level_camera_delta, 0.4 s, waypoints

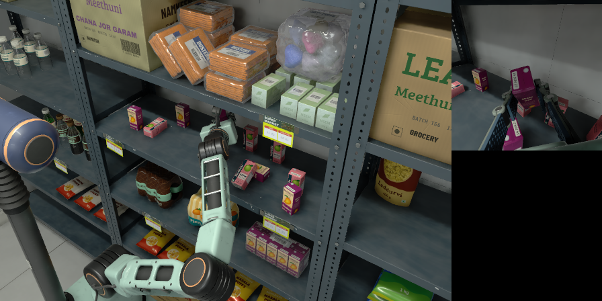R -13 737 1171, 9 25 96, 95 -32 -1, 34. Base. Camera 2021, -1 59 80, 100 1 0

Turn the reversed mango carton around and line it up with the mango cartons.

R446508521493467503498 B500500500
